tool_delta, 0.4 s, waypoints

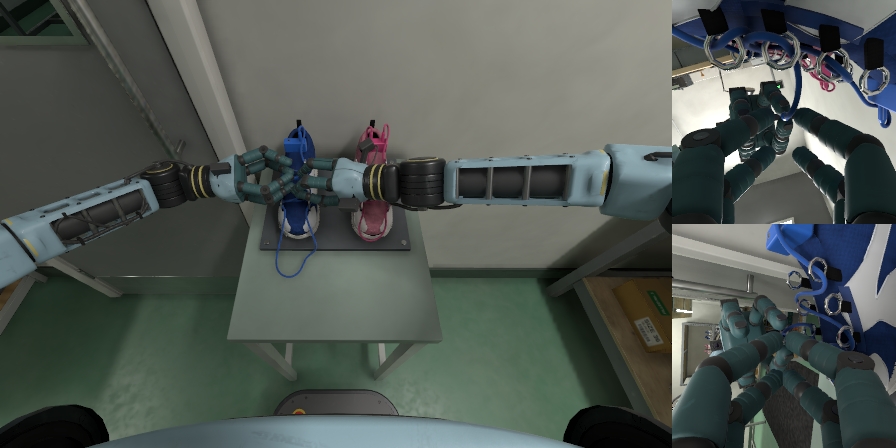R -62 401 365, -88 36 31, 41 91 10, 0, tips 19 -7 131, 19 8 131, -19 5 132, -19 -7 132. L -94 391 378, 99 0 12, -11 -25 96, 14, tips 19 15 131, 19 -15 131, -19 -15 132, -19 15 131. Base. Head 0 55. Camera 1371, 0 83 56, 100 0 0

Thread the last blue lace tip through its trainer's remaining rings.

R500500500t500504498i500494497m500492496r500508496 L500500501501500500490t500495500i500505500m500506500r500495500 B500500500
